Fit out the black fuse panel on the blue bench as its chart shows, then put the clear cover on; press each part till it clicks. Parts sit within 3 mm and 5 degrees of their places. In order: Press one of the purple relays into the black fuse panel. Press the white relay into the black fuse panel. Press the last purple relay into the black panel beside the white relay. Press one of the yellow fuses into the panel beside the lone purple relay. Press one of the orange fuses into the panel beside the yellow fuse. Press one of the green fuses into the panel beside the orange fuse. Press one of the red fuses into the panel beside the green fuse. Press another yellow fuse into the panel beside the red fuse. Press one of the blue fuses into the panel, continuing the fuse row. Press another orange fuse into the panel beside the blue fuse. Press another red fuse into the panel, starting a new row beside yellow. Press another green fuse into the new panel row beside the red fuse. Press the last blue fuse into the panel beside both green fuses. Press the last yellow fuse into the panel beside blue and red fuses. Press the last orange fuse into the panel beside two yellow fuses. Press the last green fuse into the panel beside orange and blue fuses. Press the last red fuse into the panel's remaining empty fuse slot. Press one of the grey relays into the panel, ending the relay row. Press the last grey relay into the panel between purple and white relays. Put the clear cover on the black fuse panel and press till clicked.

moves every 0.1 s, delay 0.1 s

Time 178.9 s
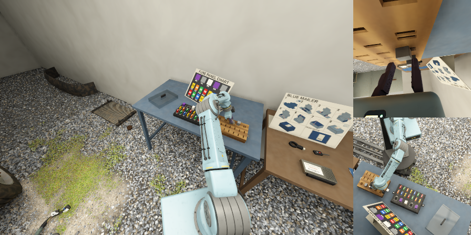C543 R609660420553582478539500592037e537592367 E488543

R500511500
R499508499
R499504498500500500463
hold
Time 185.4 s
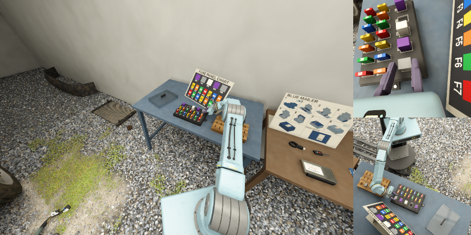C543 R558660452429557541551501586034e569595363 E488543

R518484490500511499500
R530491482499518498500
R539496477498524498500
R543499476497529498500
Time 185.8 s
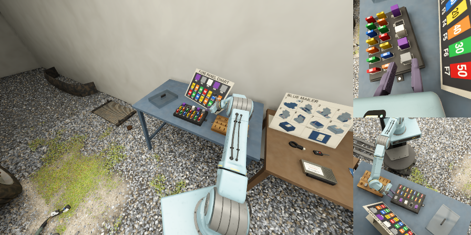C543 R566653448438559552564501577034e571581357 E488543

R542501476497531498500
R540501476496531498500
R539501476496530498500
R540501476496531498500
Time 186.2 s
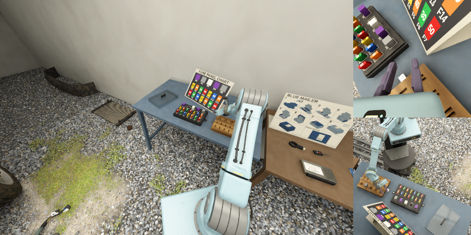C543 R584653438467563570591501541034e573566349 E488543

R541501475496531499500
R539501475496531500500
R540500474496531500500
R542500472496530500500
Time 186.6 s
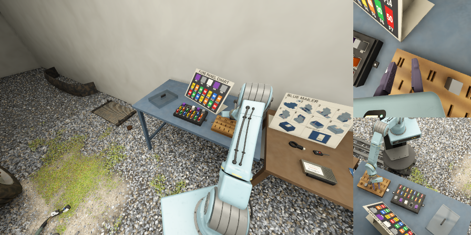C543 R601654427502568573600501496034e569558345 E488543

R541501473497527500500
R536502477498522501500
R527504483499516501500
R518507489499510500500
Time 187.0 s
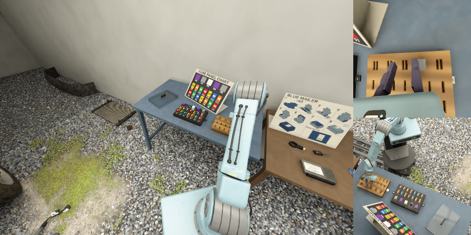C543 R618654415529571564591501458034e565556345 E488543

R509509494499505500500
R504507498
R502504499
hold
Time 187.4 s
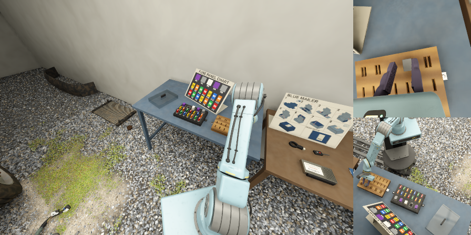C543 R624657411534572560586501450034e564558347 E488543

R500501501
hold
hold
hold
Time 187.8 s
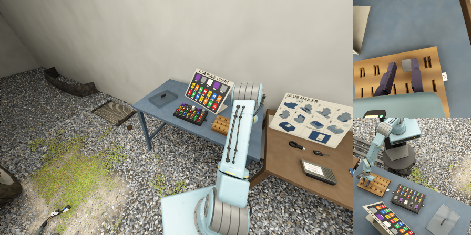C543 R624658412534572560586500450034e564559347 E488543

R499506500
R499512501
R500515501
R500513500
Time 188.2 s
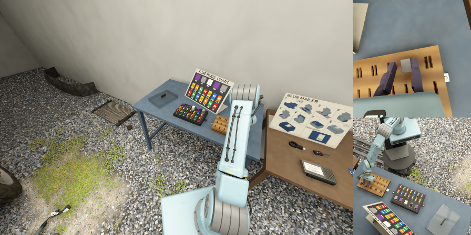C543 R623661412534572560586500450034e564561349 E488543

R498509501
R497505501
hold
hold
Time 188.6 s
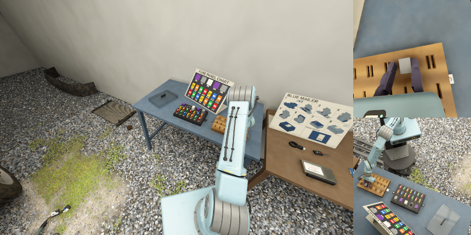C543 R623665412534572560586500450034e563564352 E488543

hold
R500500501501500500466
hold
R500500500
hold
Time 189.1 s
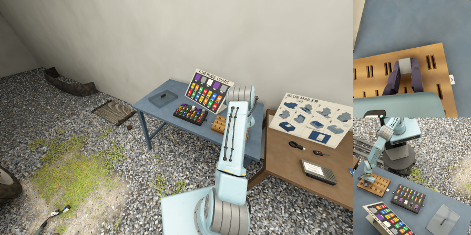C543 R623665412534572561586501450022e563565352 E488543

hold
hold
R500495500
R500487500
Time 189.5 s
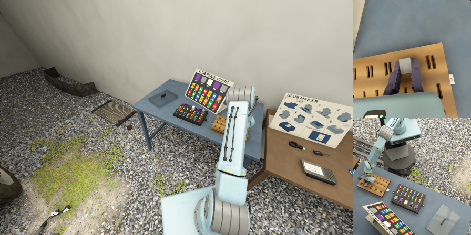C543 R623664412534572560586501450021e563565352 E488543

R498479501
R495474503
R488475507
R478483512
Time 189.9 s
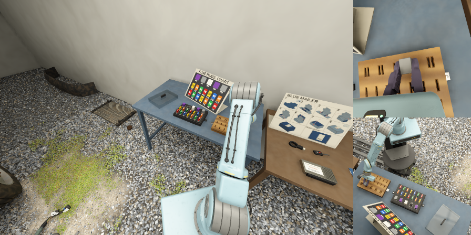C543 R621655413535572561586501450021e562558348 E489543

R468491518499501500500
R460497524
R456499526
R453500527
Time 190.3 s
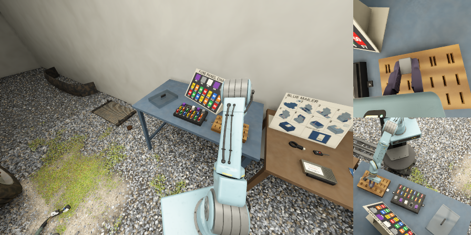C543 R607651422535572560586501449021e553556348 E489543

R453500526
R454500527
R454500527
R455500526
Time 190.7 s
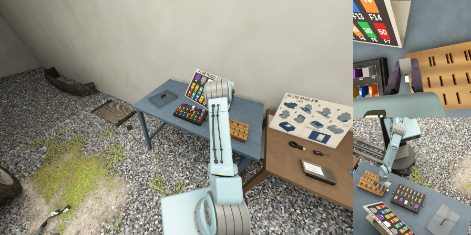C543 R587652433535572560586500449021e538559352 E488543

R454500527
R454500527
R455500526e486510505
R454500526
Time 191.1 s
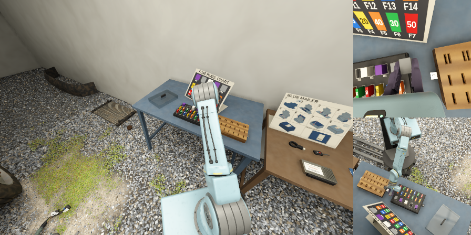C543 R567652445535572559586500449021e527563354 E488543

R456499526
R453500527500499500500
R454500527e495519510
R456500526500500500500e496522510
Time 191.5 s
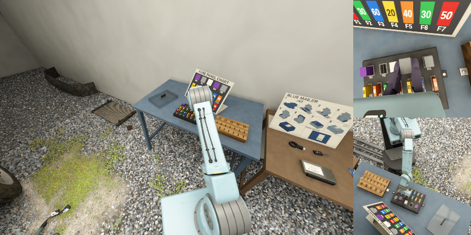C543 R547652456535572559586500449021e523569357 E488543

R460502523e497524511
R467508518
R479511513
R487514508
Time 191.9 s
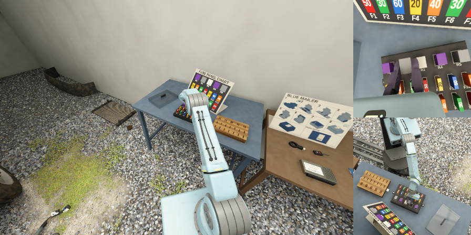C543 R531654465535573559586500449021e521579362 E488543

R494512503
R498509501
R500505500
hold
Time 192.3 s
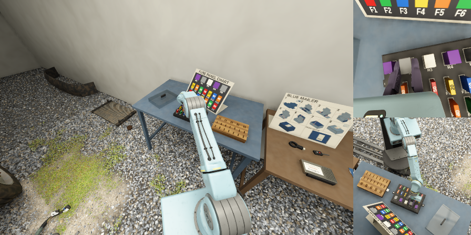C543 R529658467535572559586500449021e519585364 E488543

R500500500
hold
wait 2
R499502501
R499504501
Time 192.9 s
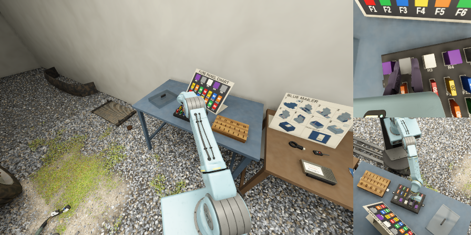C543 R529659467535572559586500449021e519585364 E488543

R499505501
R499505500
R500507500
R500509500
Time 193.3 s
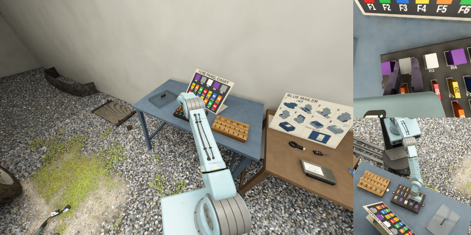C543 R528661467535572559586500449021e519587364 E488543

R500510500
R500512499
R500520499
R500525499
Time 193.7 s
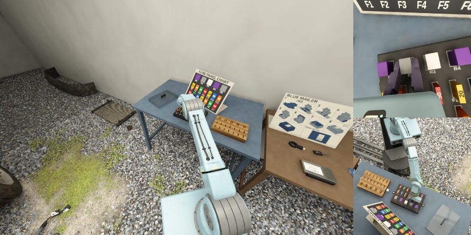C543 R529664468535572560586501449021e518589365 E488543

R500526499
hold
R500513499
R500504499
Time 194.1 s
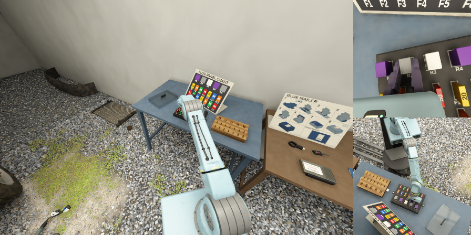C543 R529665468535571561586501449021e517591366 E488543

R500499499
R499497499
R499496499
hold
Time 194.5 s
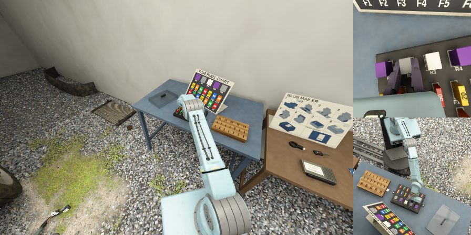C543 R529665467535572560586500449021e518590364 E488543

hold
R499496499500500501511
hold
hold
hold
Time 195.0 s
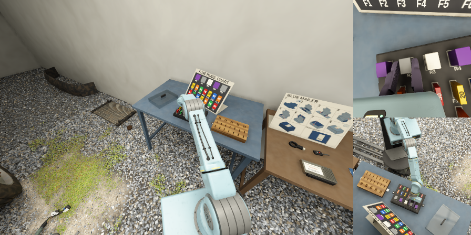C543 R529664467535572560586501449032e518589365 E488543

R500495500
R500487499
R495481501501498499540
R486484504502495498500
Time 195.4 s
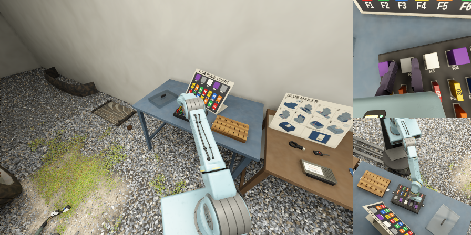C543 R529661467535572560586501449032e519587364 E488543

R471489510504492496500
R454491514507487494500
R448497516509483493500
R447498517511481493500
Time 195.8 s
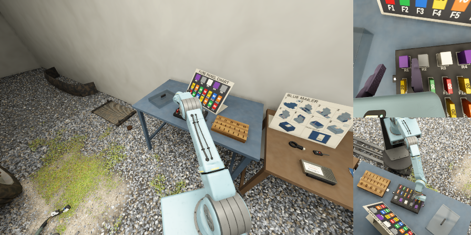C543 R517656471531567568592498460067e513587363 E488543

R446498517512481493500
R444498516513481494500
R449498515512482496500
R456499512509486497500
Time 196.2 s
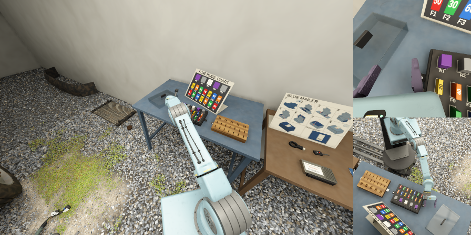C543 R494655478515551585599493486072e500596361 E488543

R465501510507490498500
R476502508504494499500
R486502505502496499500
R494503503
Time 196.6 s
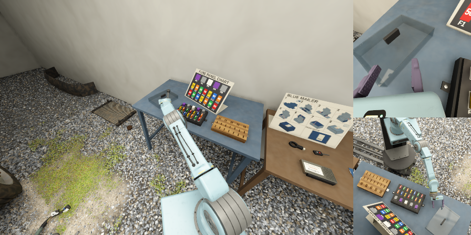C543 R478655482503542591600491501072e495607361 E489543

R496504501501499500500
hold
hold
hold
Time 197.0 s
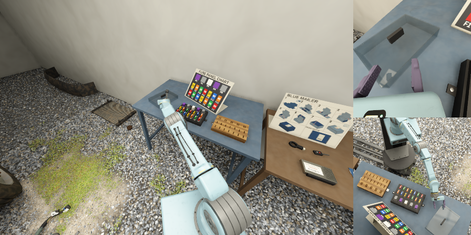C543 R476657483501541591599490503072e495610361 E488543

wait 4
R501500500
hold
hold
hold
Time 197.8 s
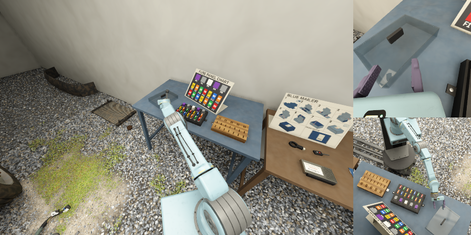C543 R476656483501541591599490503072e495610361 E488543

R499499499498498495500
R499498498497495490500
R499498498496494489500
R499500498496495489500
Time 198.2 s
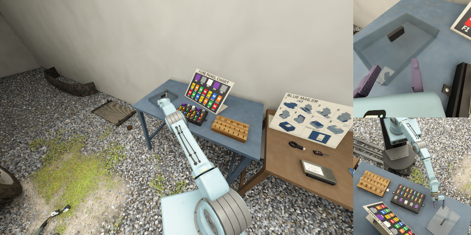C543 R476656482501543590598481508072e497608362 E488543

R499502499497496491500
R499505498498497494500
R500508499499498497500
R500508499
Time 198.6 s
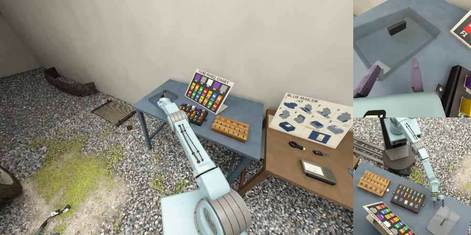C543 R476657481501547588594470515072e500608363 E488543

R500507497499500500500
R500506494497500499500
R501506490496500499500
R501506487495500499500
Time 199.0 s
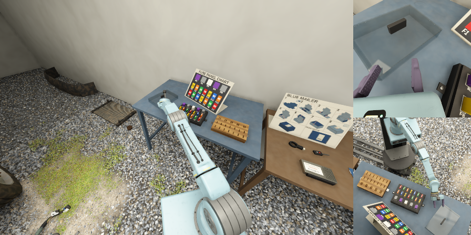C543 R475658480501548588595471515071e499607363 E488543

R501506485495499498500
R502506484496499498500e487481490
R501506483
R501506484
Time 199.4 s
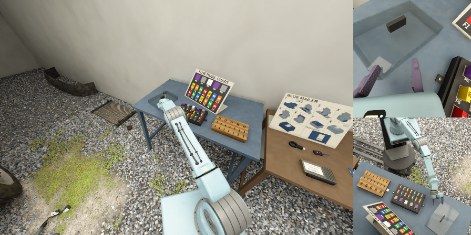C543 R476659475500552585595473517071e496599360 E488543

R502505487
R502504490
R502501493
R502497497
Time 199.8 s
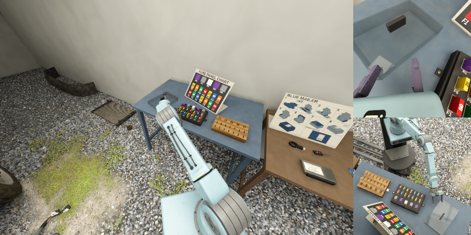C543 R476659470500552585595472517072e488595355 E488543

R501490499499500500500
R500485502500501503500
R498485510501503512500
R495492518501504519500
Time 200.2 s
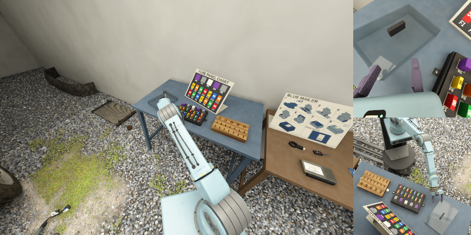C543 R476654471499553585596476516072e490591355 E488543

R497498522501505518500
R497503522501506513460
R498510518501506507460
R500514512501505503462
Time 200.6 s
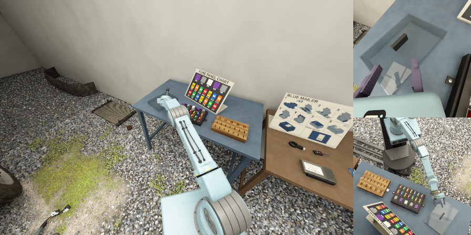C543 R475654479495551586600499507063e500598362 E488543

R500513506500503501500
R500510502
R500505500
R499502500
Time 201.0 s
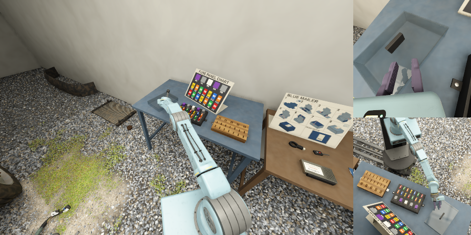C543 R475659482497550586600500503030e502609364 E488543

hold
hold
hold
hold
R498505501
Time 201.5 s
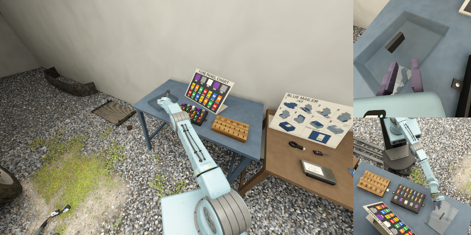C543 R475659482497550586600500503030e502610364 E488543

R497510501
R498512501500501500500
R500509500
R500509500
